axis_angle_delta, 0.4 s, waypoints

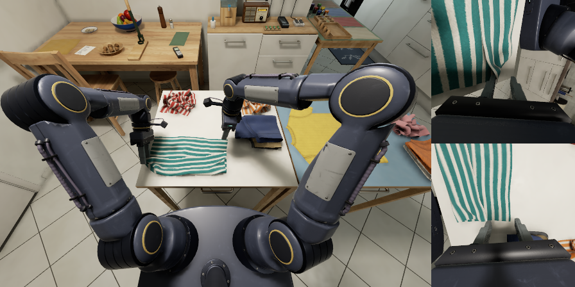R 460 -36 912, 0 14 -99, 100 0 0, 50. L 350 290 866, -69 0 -73, -73 0 69, 32. Base. Head 0 56. Camera 44 1 1441, 56 0 -83, 0 -100 0

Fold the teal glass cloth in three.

right position: 0.0 0.0 0.0
left position: 1.0 0.0 -1.0; rotation: -0.05 -1.00 0.00 1.6; gripper: 1.1
base: 0.0 0.0 0.0
